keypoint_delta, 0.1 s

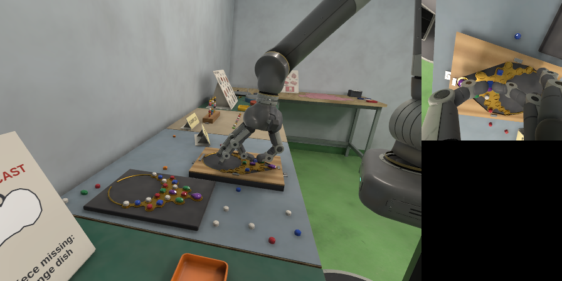R 147 284 652, -9 100 -1, -100 -9 -3, 6, tips 0 -19 158, 30 101 173, 0 11 161, -30 103 173. Base. Camera 1134, 2 33 94, 100 -5 0

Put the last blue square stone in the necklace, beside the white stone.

R499500549495500502507501509t500504498i500500500m500495497r500500500 B500500500
